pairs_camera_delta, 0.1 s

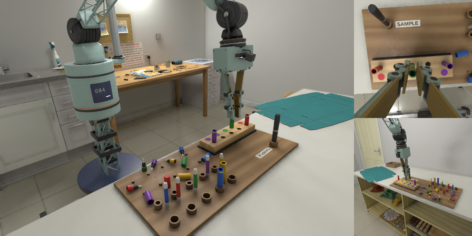R 218 -23 810, 10 95 30, -88 22 -42, 16. Base. Camera 440, -5 -92 -39

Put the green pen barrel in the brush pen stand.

position x=+1 y=+2 z=+0 rotation rx=+0.0 ry=+0.0 rz=-0.1 grip=-3 | base forward=+0 left=+0 turn_left=+0.0
